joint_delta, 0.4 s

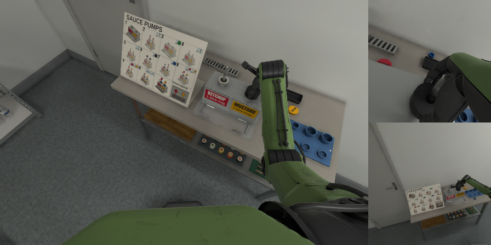R joints 27 18 84 -82 44, 610 -323 163, 5 15 -99, 71 -70 -7, 56, tips 8 11 124, 27 79 126, 10 84 124, -10 43 56. Torso joints 799. Base. Camera 118 -2 757, 50 -2 -87, -4 -100 0

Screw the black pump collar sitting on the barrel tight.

R502500496491508522t504489499i498514500m498512501r500497505 B500500500
